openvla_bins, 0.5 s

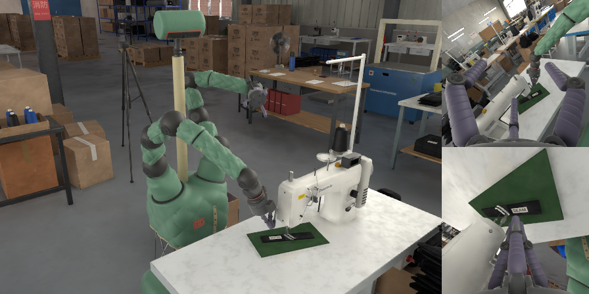R 195 308 1454, 40 79 46, -86 50 -11, 3. L 166 -180 1602, -2 43 -90, -100 2 3, 102. Camera 913, 0 -93 -37

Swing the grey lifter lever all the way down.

100 125 115 128 127 128 79 130 128 129 128 128 128 255
